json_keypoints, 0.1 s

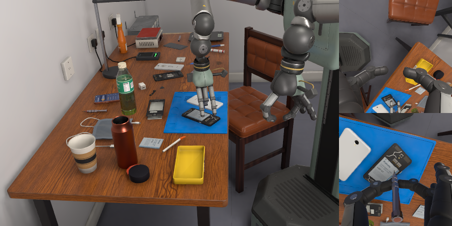R 496 -135 86, -1 0 -100, 25 97 -1, 5, tips 0 -13 129, 23 81 144, 0 10 131, -23 81 144. L 474 287 217, 18 1 -98, 98 -2 18, 26, tips 0 23 129, 23 -102 129, 0 -21 131, -23 -102 129. Base. Camera 1066 996 770, -30 -81 -49, -92 39 -8
{"right": {"points": [497.7, -134.5, 205.6, 493.2, -147.1, 85.7, 499.4, -122.9, 85.6], "thumb": [0.0, -12.8, 128.7], "index": [23.0, 81.0, 144.3], "middle": [0.0, 9.9, 130.9], "ring": [-23.0, 81.0, 144.3]}, "left": {"points": [451.5, 286.3, 334.9, 496.2, 286.8, 221.2, 450.9, 287.7, 212.8], "thumb": [0.0, 23.1, 129.1], "index": [23.0, -102.4, 129.1], "middle": [0.0, -20.7, 131.1], "ring": [-23.0, -102.3, 129.3]}, "base": [0.0, 0.0, 0.000]}

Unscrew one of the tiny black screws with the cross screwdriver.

{"right": {"points": [498.7, -128.7, 205.0, 491.2, -136.3, 85.0, 504.2, -121.1, 84.9], "thumb": [0.0, 8.4, 113.6], "index": [23.0, 81.5, 143.9], "middle": [0.0, -24.1, 97.0], "ring": [-23.0, 81.5, 143.9]}, "left": {"points": [451.1, 286.2, 335.0, 496.0, 286.7, 221.4, 450.3, 287.6, 212.8], "thumb": [0.0, 23.6, 129.2], "index": [23.0, -102.1, 129.1], "middle": [0.0, -20.9, 131.0]}, "base": [0.1, 0.0, 0.000]}
